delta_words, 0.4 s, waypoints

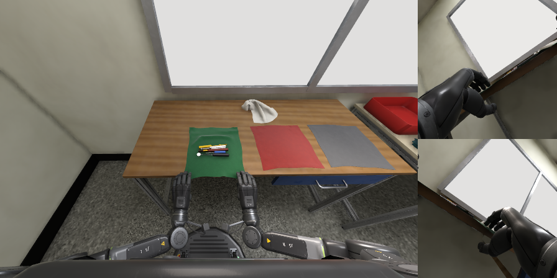R 141 621 286, -4 47 88, -2 -88 47, 45, tips 15 17 124, 21 77 125, 4 77 125, -13 77 122, -28 78 109. L -94 620 284, 2 47 88, -1 88 -47, 45, tips 15 -17 124, 21 -77 126, 4 -77 125, -13 -76 122, -27 -78 109. Base. Head 0 49. Camera 1445, 0 75 66, 100 0 0

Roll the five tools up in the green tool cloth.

R up 14 away 4 close 13t500507500i500492500m500492500r500492500l500491500 L up 14 away 5 close 14t500493500i500509500m500508500r500508500l500508500 B500500500
